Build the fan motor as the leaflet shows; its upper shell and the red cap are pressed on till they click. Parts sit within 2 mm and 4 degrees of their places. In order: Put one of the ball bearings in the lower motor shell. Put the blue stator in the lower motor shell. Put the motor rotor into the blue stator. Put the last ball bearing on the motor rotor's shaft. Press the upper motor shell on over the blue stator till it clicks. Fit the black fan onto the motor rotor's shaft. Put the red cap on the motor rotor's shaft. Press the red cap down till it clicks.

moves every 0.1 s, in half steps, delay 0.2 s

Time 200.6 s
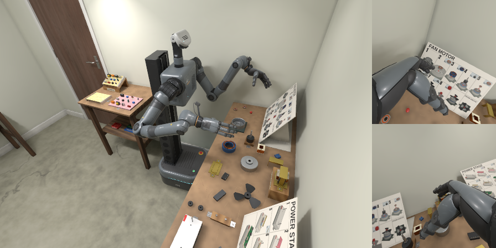C538 R543659442581549531548474416096t517487622i529606624m506607625r482607621e417682473 L620655543506559419404483480096t517513622i529394624m506393625r482393621e543697592

hold
R500496500 L500496500
R500488500e500488500 L500488500e500488500
R500476500e499474502 L500476500e499476502
R499464502e499464502 L499464502e497464501
R499456502e501458498 L499456502e501458498
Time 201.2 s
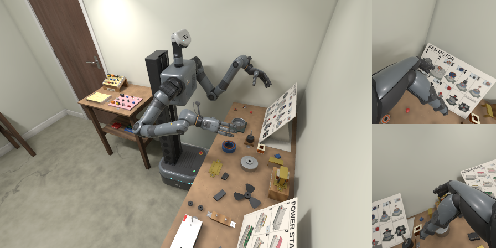C538 R543657442581549531548474416096t517487622i529606624m506607625r482607621e417681473 L620653543506559419404482480096t517513622i529394624m506393625r482393621e543696592

R500446500e501456494 L500446500e507452497
R500448500e501456494 L500450500e507454497
R500460500e500460500 L500460500e500460500
R500464500e499460502 L500462500e499462502
